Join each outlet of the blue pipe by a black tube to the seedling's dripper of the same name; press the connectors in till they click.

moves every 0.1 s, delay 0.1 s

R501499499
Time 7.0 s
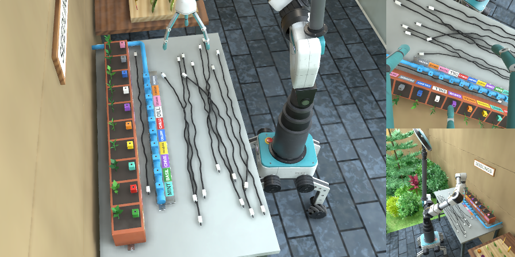C551 R495788597500600500500500400175t500404700i583548700m417548700e539731675

R500500501t500506500i495497500m505497500
R498501504500501500500t500512500i490494500m510494500
R494502509500502500500t500511500i490494500m510494500
R491504515500504499500t500511500i491495500m509495500
R486505522499505499500t500511500i490495500m510495500
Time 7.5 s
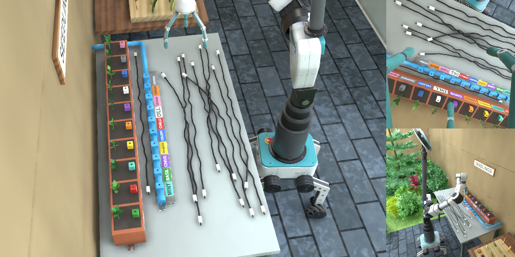C551 R494788598500600500499500400156t500416700i573542700m427542700e539732676

R482507528499507499500t500511500i491495500m509495500
R479508533499508499500t500511500i491495500m509495500e500511518
R478509535500508499500t500511500i491494500m509494500e501510517
R477509536500508499500t500511500i491494500m509494500e500511516
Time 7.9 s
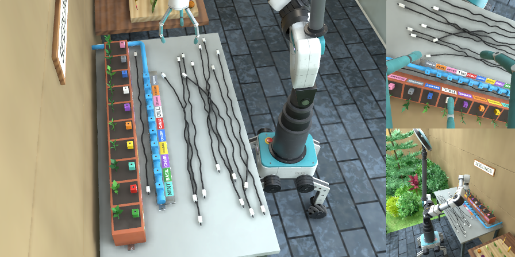C551 R487791607502600498492499400128t500430700i561536700m439536700e539735682

R477509536500508498500t500511500i490494500m510494500e499513515
R476509537499508498500t500511500i490495500m510495500e499514515
R477510537499509499500t500511500i490495500m510495500e498512513
R477509537499509499500t500512500i490494500m510494500
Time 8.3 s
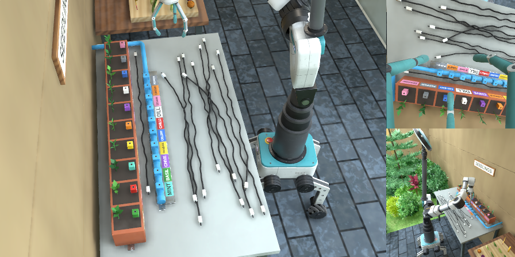C551 R480794619504600498483498401102t500444700i550529700m450529700e539739687

R477509536500508499500t500512500i490494500m510494500
R476509536500508499500t500512500i490494500m510494500
R476509536500508499500t500512500i489494500m511494500
R477509537500508499500t500513500i489494500m511494500
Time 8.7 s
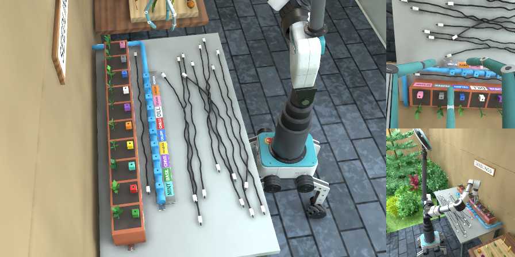C551 R470798634506600496472497404067t500462700i535520700m465520700e538743691

R477509537499509499500t500513500i489494500m511494500e497510504
R477510536499509499500t500506500i489494500m511494500
R477510536500508499500t500505500i495497500m505497500
R478511533500507499500t500502499i499499499m501499499
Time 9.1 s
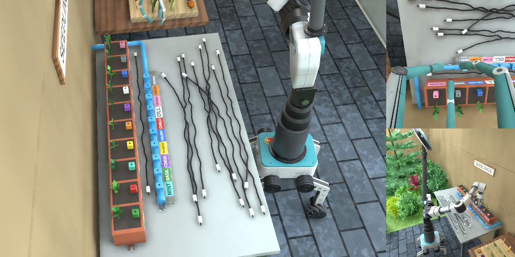C551 R461801647507600493461497408035t500478700i521512700m479512700e537747693

R478513530500506499500t500511497i489493496m511493496
R480517525500505499500t500501500i498499500m502499500
R480519521
R481522516500502500500
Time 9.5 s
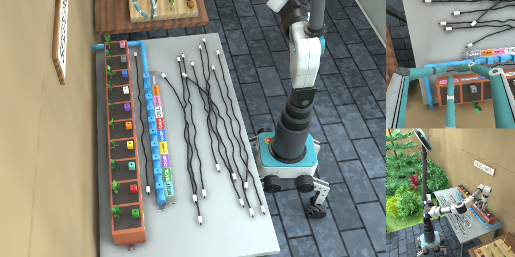C551 R453806658508599492454497411017t500485698i513507698m487507698e534751691

R482524513t500498500e487514489
R483526511t500499500
R483526511
R483526510501500501500
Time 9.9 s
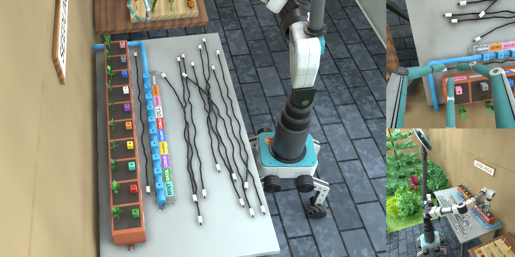C551 R447814663509599492453497412027t500480699i517510699m483510699e530756688

R483526510
R485526510
R486526508
R489525507
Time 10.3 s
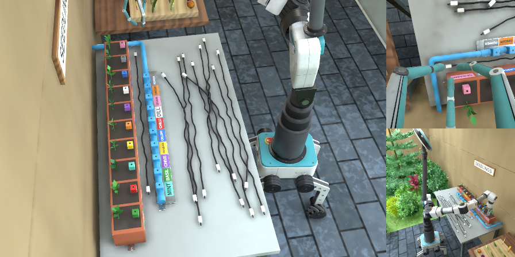C551 R440825668508599492453497412027t500480699i517510699m483510699e526762684

R492525505
R495524503e491514489
R498524501
R500523499
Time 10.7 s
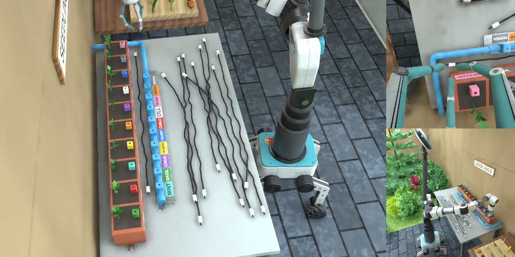C551 R436834671508599492453497412027t500480699i517510699m483510699e523768680

R502523499
R502523500
R502523500
R502520499
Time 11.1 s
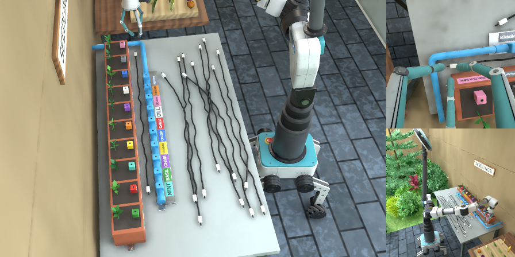C551 R435841671508599493453497412027t500480699i517510699m483510699e522771682

R502516498
R502512498
R502509498
R502505499
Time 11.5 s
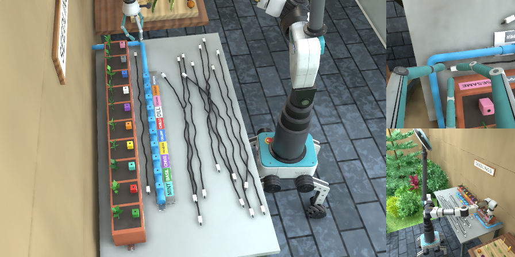C551 R435849671508599493453497412027t500480699i517510699m483510699e522774683

hold
hold
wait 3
R503498498
R504497498
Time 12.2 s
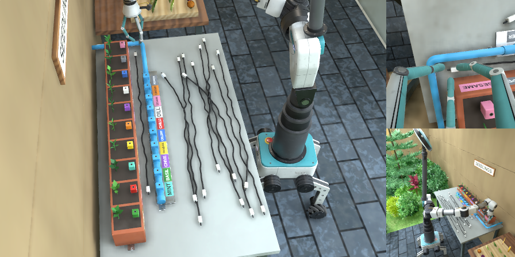C551 R435851671508599493453497412027t500480699i517510699m483510699e522775683

hold
hold
hold
R500503498
R498507497
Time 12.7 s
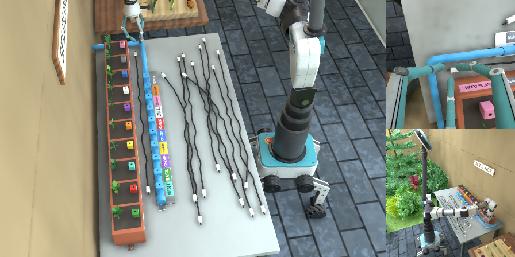C551 R436850671508599493453497412027t500480699i517510699m483510699e523775684

R495514496499500501500
R493518496
R493520496499500501500e491515481
R495519496499500501500e492513483
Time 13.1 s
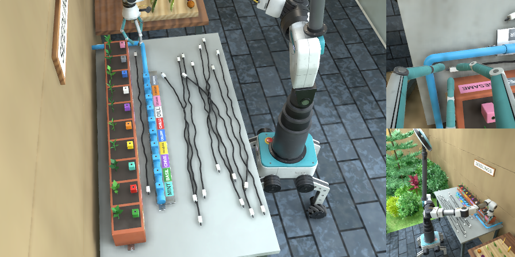C551 R434855670508599492453496412027t500480699i517510699m483510699e521778682

R498518496
R500517496
R501517496
R502516496
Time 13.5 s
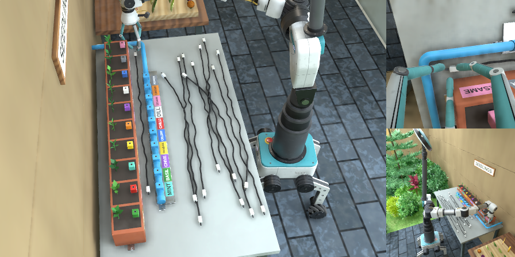C551 R432861669507599491453495412027t500480699i517510699m482508699e520781678

R503513497m501503500
R503510497m502504500
R503508497m502505500
R503506497m502506500
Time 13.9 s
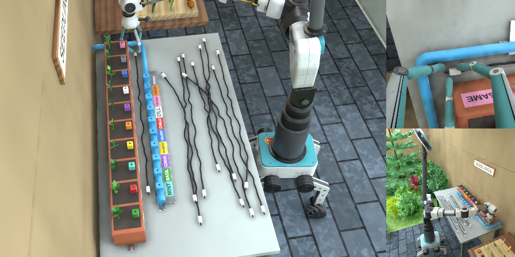C551 R432867669507599491453495412027t500480699i517510699m482507699e519784679

hold
Rm502507501
hold
R502500497500499500500m503507501
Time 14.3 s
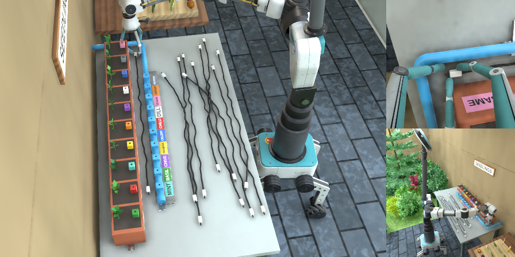C551 R432868669507599491452495412027t500480699i517510699m482508699e519785679

Rm503507501
Rm503508500
R502498496t500502500i499499500m503504500
R502495496t500506498i492495497m509498497
R502492497t500514495i482489493m520491493
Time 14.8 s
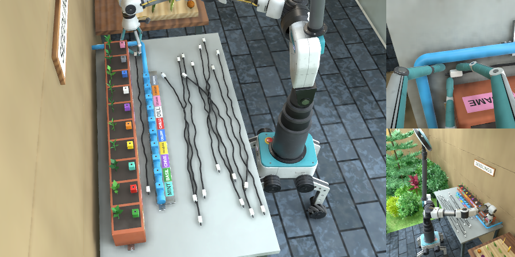C551 R432869669507599490453495412025t500481699i516509699m483508699e519785679

R502490498499502499500t500499501i501501501m502502501
R502489499498505498500i505505503m499506502
R501491499497507498500t500491503i506507503m498507502
R499493498497507498500t500498501i503503501m499506501
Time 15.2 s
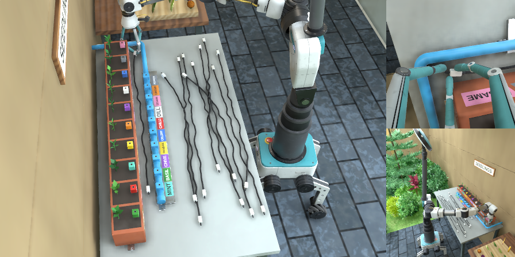C551 R431866669508599488449494414022t500483700i515508700m485507700e519784677

R497491497497507499500i500500499e489515462
R502496497497507498500t500501499i499499499m500505500e488520458
R507502498498505497500e494517469
Rm500507500e497510484
